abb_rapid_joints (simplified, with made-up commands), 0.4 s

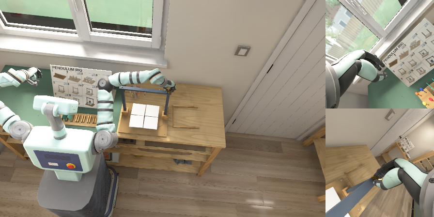R joints 130 14 91 97 -82 -82 6, 445 -547 344, 1 0 -100, 30 -95 0, 7, tips 12 30 104, 20 49 105, 6 50 105. L joints 122 84 -41 127 149 -135 123, 379 199 420, 17 0 -98, -98 0 -17, 15, tips 12 -25 104, 20 -53 105, 5 -53 105. Torso joints 165. Base. Camera -418 -492 1486, 54 -2 -84, 7 -99 7
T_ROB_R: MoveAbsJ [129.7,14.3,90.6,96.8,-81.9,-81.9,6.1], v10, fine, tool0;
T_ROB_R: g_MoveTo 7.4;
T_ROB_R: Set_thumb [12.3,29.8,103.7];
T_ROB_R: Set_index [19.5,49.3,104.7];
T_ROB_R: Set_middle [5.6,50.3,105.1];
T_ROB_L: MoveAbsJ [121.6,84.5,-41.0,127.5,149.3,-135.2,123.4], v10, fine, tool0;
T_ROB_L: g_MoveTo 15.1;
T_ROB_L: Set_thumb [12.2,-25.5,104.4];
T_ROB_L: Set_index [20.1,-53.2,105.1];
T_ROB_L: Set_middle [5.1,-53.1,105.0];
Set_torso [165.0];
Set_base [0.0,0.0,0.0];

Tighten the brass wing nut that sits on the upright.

T_ROB_R: MoveAbsJ [123.1,18.2,89.0,76.5,-99.6,-104.0,78.7], v300, fine, tool0;
T_ROB_R: g_MoveTo 0.0;
T_ROB_R: Set_thumb [14.4,38.9,100.6];
T_ROB_R: Set_index [18.7,45.4,102.9];
T_ROB_R: Set_middle [4.5,44.1,102.8];
T_ROB_L: MoveAbsJ [121.6,84.5,-41.0,127.6,149.4,-135.1,123.4], v10, fine, tool0;
T_ROB_L: g_MoveTo 15.4;
T_ROB_L: Set_middle [5.1,-53.7,105.1];
Set_base [0.0,0.1,0.0];
